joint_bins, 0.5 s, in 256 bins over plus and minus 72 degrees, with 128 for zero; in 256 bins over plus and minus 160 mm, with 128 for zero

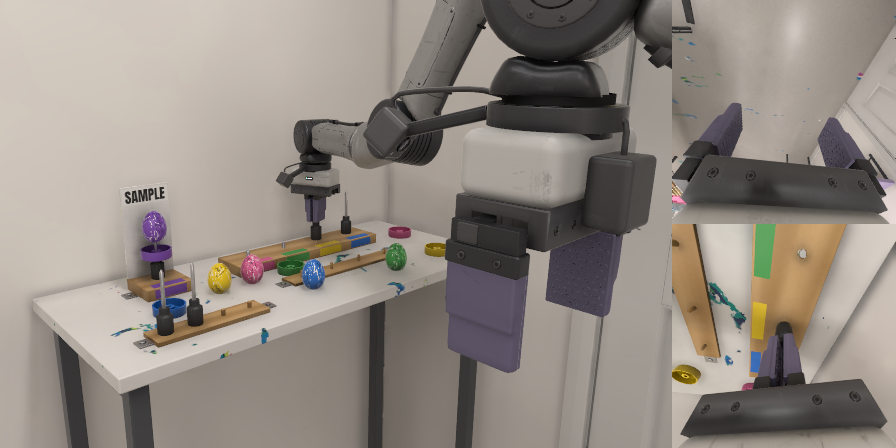R joints 12 16 88 72 -12 -89 54, 133 -693 79, 0 0 -100, 61 -80 0, 5. L joints 38 51 -58 116 -123 92 -18, 422 254 262, 1 0 -100, -96 -29 -1, 94. Torso joints 634. Base. Camera 665 493 396, -43 -87 -25, -90 44 0

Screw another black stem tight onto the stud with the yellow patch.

134 128 136 128 119 130 155 54 128 128 128 128 128 128 128 255 128 128 128 128
